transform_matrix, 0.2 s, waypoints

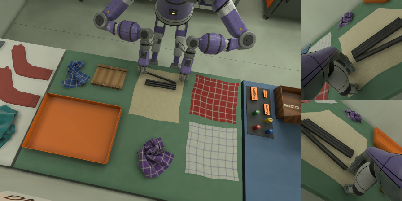R 392 -113 17, 3 0 -100, 100 0 3, 32, tips 15 23 124, 21 70 125, 4 70 125, -13 71 122. L 399 126 17, 4 0 -100, -100 0 -4, 33, tips 15 -23 124, 21 -70 125, 4 -71 126, -12 -71 122. Base. Camera 992 16 971, -37 -5 -93, -18 98 2
right matrix: 0.000 0.999 0.033 0.392 1.000 0.000 0.000 -0.113 0.000 0.033 -0.999 0.017; gripper: 0.032; thumb: 0.015 0.023 0.124; index: 0.021 0.070 0.125; middle: 0.004 0.070 0.125; ring: -0.013 0.071 0.122
left matrix: -0.001 -0.999 0.040 0.399 -1.000 0.001 0.003 0.126 -0.003 -0.040 -0.999 0.017; gripper: 0.033; thumb: 0.015 -0.023 0.124; index: 0.021 -0.070 0.125; middle: 0.004 -0.071 0.126; ring: -0.012 -0.071 0.122
base: 0.000 0.000 0.000

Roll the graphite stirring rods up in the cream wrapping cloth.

right matrix: 0.000 0.999 0.033 0.395 1.000 0.000 0.000 -0.113 0.000 0.033 -0.999 0.015; middle: 0.004 0.069 0.125
left matrix: -0.003 -0.999 0.040 0.400 -1.000 0.003 0.002 0.126 -0.002 -0.040 -0.999 0.014; gripper: 0.032
